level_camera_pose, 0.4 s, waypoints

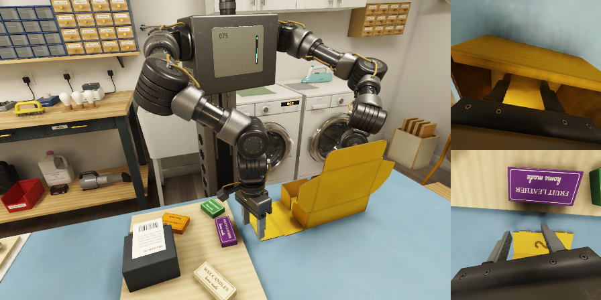R 58 512 504, 2 100 -8, -51 8 86, 60. L 344 527 637, -19 98 -8, 32 -2 -95, 60. Base. Camera 1304, -2 45 89, 100 5 0
R514628376502600492449508586060 L586632409481598492532498405060 B500500500

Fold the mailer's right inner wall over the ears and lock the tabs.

R517633377 L586635409481598490532497405060
